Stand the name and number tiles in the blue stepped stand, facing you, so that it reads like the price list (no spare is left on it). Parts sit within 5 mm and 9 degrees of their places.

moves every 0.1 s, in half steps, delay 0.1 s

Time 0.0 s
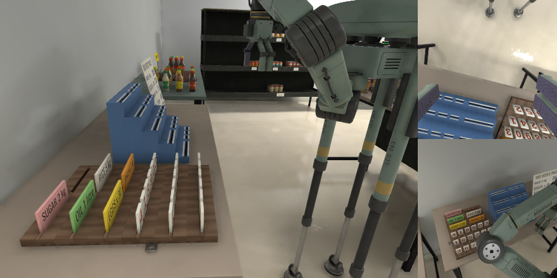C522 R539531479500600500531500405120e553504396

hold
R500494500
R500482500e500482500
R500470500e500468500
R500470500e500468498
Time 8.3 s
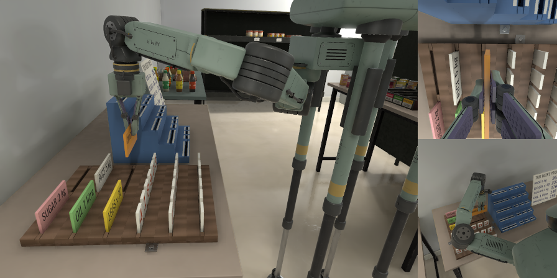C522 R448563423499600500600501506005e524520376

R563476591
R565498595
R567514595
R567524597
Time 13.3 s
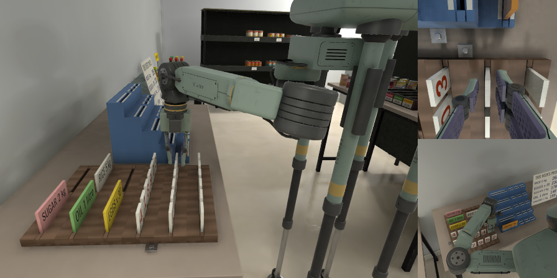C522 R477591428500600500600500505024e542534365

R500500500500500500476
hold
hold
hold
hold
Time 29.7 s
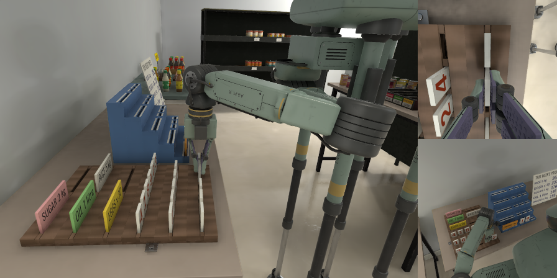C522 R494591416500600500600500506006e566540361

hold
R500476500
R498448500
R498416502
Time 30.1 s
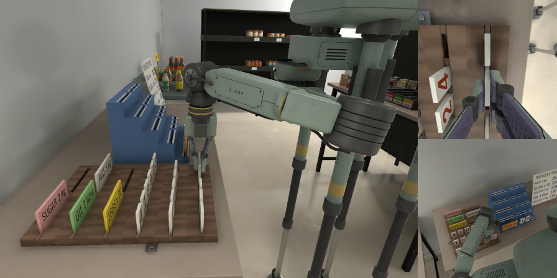C522 R494588416500600500600500506005e566539361

R498400508e499414516
R496400532e485400523
R491412561e459414526
R487436587e429442524
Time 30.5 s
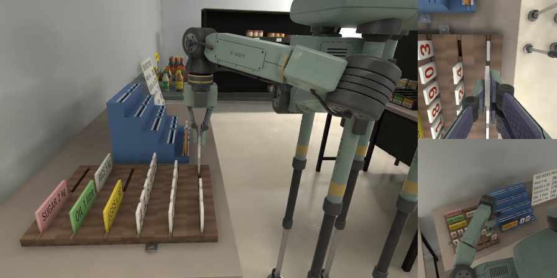C522 R493568420500600500600500505005e564523364

R484458603e407458527
R482478613e398462534
R480490617e392470540
R480498617e382488544
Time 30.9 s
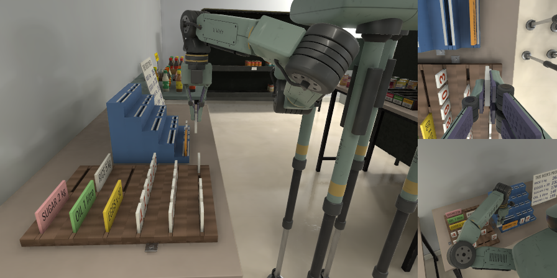C522 R490560441500600499600500505005e547512370

R480500619e375500553
R482502615e379506561
R482504619e382504574
R480504619e384512582
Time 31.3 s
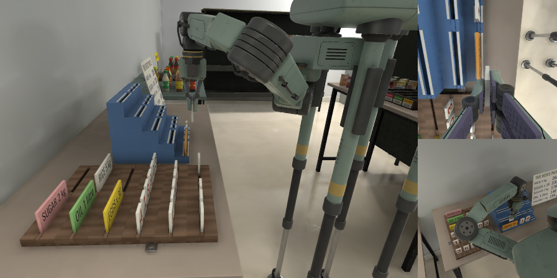C522 R486560466500600500600500505005e522510381

R480506615e395514590
R482506615e413502595
R482508615e421506600
R482516617e424520604
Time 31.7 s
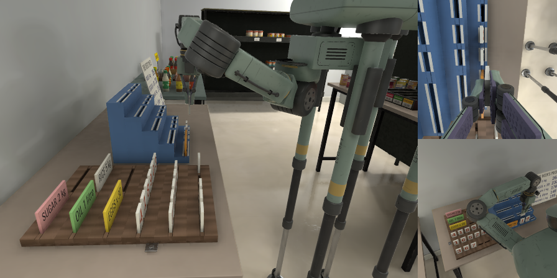C522 R482561490500600500600500506005e500511400

R482528611e435522602
R483548597
R486568581
R491580549
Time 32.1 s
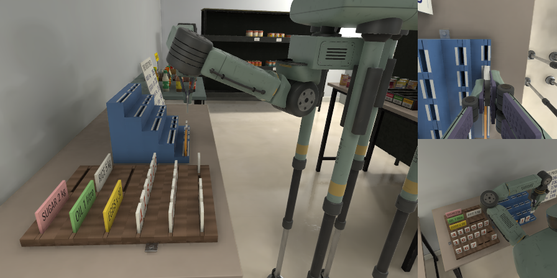C522 R479568512500600499600500506005e487515421

R493584520
R496568502
R500548498
R500524498
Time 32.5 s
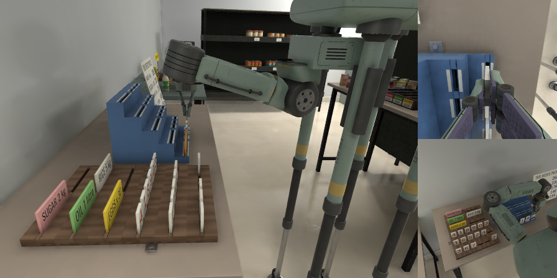C522 R478583517500600500600500506005e482521427

R500510498
hold
hold
R498508500
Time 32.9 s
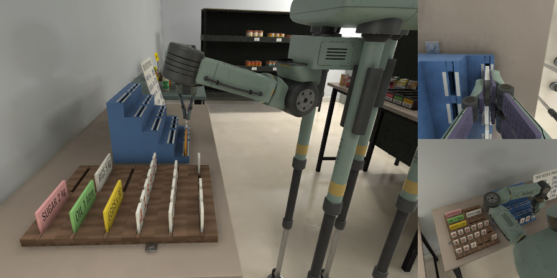C522 R478585517500600500600500506005e482523427

R498516500
R500526500
R502528500
R500520500
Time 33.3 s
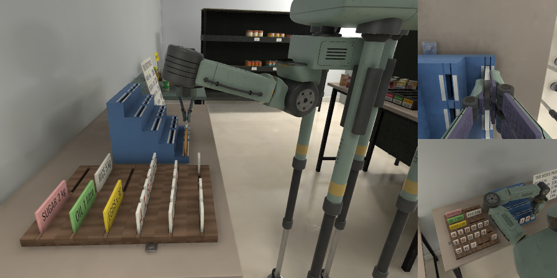C522 R478589517500600500600500506005e482524427

R500508500
hold
hold
R500500500500500500518
hold
